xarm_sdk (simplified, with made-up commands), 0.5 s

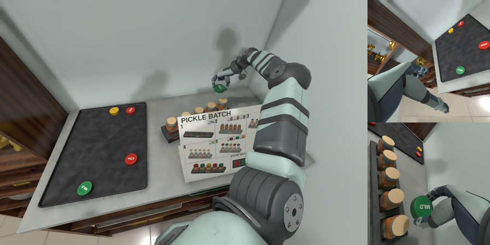R 493 -608 195, 1 1 -100, 91 43 1, 49, tips 12 7 104, 20 69 105, 5 68 105, -9 36 48. L 378 225 323, 0 0 -100, -100 0 0, 81, tips 13 10 103, 18 -89 104, 3 -89 105, -11 -90 102. Base. Head -39 49. Camera 111 -55 640, 52 -41 -75, -63 -78 0
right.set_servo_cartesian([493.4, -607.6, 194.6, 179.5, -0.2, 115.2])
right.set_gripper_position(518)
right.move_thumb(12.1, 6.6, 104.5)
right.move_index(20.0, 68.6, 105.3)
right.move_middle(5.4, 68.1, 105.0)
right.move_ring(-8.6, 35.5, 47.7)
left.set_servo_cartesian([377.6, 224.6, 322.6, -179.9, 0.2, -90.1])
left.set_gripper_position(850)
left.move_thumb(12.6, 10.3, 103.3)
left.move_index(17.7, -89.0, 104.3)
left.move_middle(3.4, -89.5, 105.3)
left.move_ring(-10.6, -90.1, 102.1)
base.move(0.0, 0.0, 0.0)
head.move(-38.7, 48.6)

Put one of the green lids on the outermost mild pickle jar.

right.set_servo_cartesian([496.0, -603.8, 196.1, 179.6, 0.0, 115.2])
right.set_gripper_position(363)
right.move_thumb(14.1, 24.6, 102.5)
right.move_index(19.0, 59.0, 104.4)
right.move_middle(5.3, 60.0, 103.4)
right.move_ring(-8.6, 36.5, 46.7)
left.set_servo_cartesian([380.0, 228.9, 320.6, -179.9, -0.1, -90.1])
base.move(-13.0, -25.9, 0.0)
head.move(-38.6, 48.6)
